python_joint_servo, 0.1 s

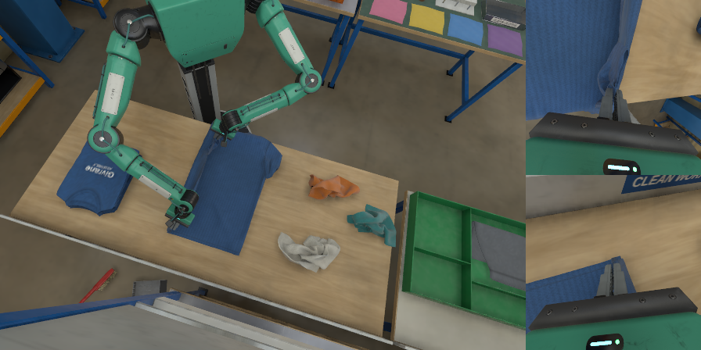R joints 58 41 -89 70 42 -79 92, 652 -446 884, 10 -53 -84, -77 -57 27, 3. L joints 61 15 -102 104 75 -61 44, 341 -88 934, -30 -30 -91, -63 -65 42, 5. Torso joints 835. Base. Camera 1006 -286 2123, -30 24 -93, 47 88 8
right.servo_j([1.019, 0.714, -1.545, 1.220, 0.740, -1.379, 1.607])
right.gripper.move(0.003)
left.servo_j([1.064, 0.270, -1.773, 1.815, 1.317, -1.068, 0.768])
left.gripper.move(0.005)
torso.move(0.835)
base.move(0.000, 0.000, 0.000)

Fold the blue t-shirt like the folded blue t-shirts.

right.servo_j([1.026, 0.628, -1.557, 1.108, 0.740, -1.424, 1.592])
right.gripper.move(0.002)
left.servo_j([1.051, 0.322, -1.768, 1.766, 1.387, -1.023, 0.639])
left.gripper.move(0.000)
